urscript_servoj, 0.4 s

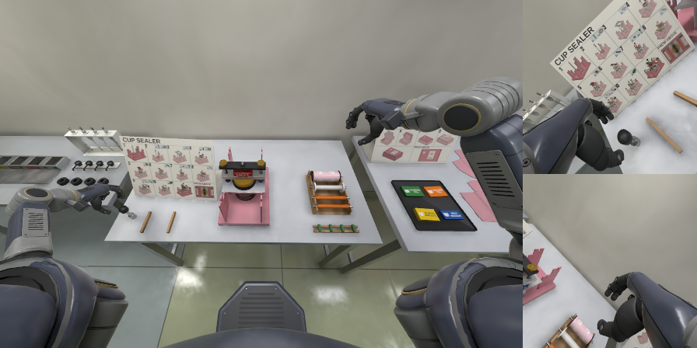R joints 71 76 -58 112 71 -75 18, 502 -270 1193, 25 7 -97, 93 25 26, 43, tips 14 18 125, 24 75 125, 6 76 125, -10 40 66, -21 39 60. L joints 80 54 -57 47 75 -65 -60, 448 600 875, 0 0 -100, -98 18 0, 56, tips 15 -11 124, 24 -82 125, 6 -82 125, -10 -40 66, -21 -39 60. Torso joints 655. Base. Head 0 52. Camera 108 0 1510, 61 0 -79, 0 -100 0
servoj([1.2408, 1.3346, -1.0178, 1.9488, 1.2367, -1.3043, 0.3181]) # right
rq_move(142) # right
set_thumb([0.014, 0.018, 0.125]) # right
set_index([0.024, 0.075, 0.125]) # right
set_middle([0.006, 0.076, 0.125]) # right
set_ring([-0.010, 0.040, 0.066]) # right
set_little([-0.021, 0.039, 0.060]) # right
servoj([1.3945, 0.9447, -0.9959, 0.8241, 1.3054, -1.1314, -1.0556]) # left
rq_move(107) # left
set_thumb([0.015, -0.011, 0.124]) # left
set_index([0.024, -0.082, 0.125]) # left
set_middle([0.006, -0.082, 0.125]) # left
set_ring([-0.010, -0.040, 0.066]) # left
set_little([-0.021, -0.039, 0.060]) # left
set_torso([0.655])
set_base([0.000, 0.000, 0.0000])
set_head([0.0002, 0.9079])

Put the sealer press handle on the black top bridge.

rq_move(141) # right
set_thumb([0.015, 0.018, 0.125]) # right
set_index([0.024, 0.076, 0.125]) # right
servoj([1.3844, 0.9376, -0.9915, 0.8040, 1.3060, -1.1174, -1.0722]) # left
rq_move(106) # left
set_middle([0.006, -0.083, 0.125]) # left
set_base([0.000, 0.000, -0.0003])
set_head([-0.0027, 0.9062])
